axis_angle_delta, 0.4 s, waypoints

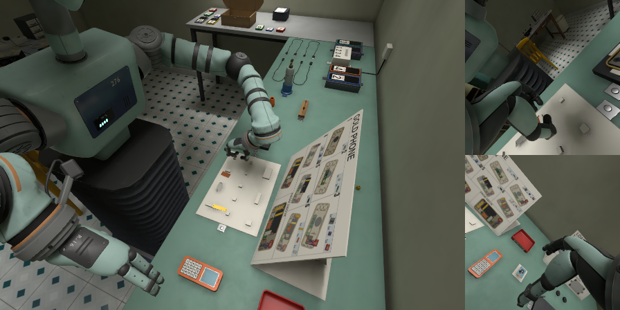R 437 -325 267, 0 0 -100, 100 0 0, 81, tips 13 -10 103, 18 89 104, 3 90 105. L 433 128 42, 0 1 -100, 100 -1 0, 13, tips 15 -22 90, 14 -57 92, 5 -36 63. Base. Camera 627 -355 629, -27 62 -74, 93 38 -2

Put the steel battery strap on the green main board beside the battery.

right position: 0.0 0.0 0.0
left position: -2.3 -11.3 -0.7; rotation: -0.46 -0.39 0.80 0.6; gripper: 1.3; thumb: 0.0 0.1 0.1; index: 0.0 0.0 0.0; middle: -0.1 0.0 0.0
base: 0.0 0.0 0.0
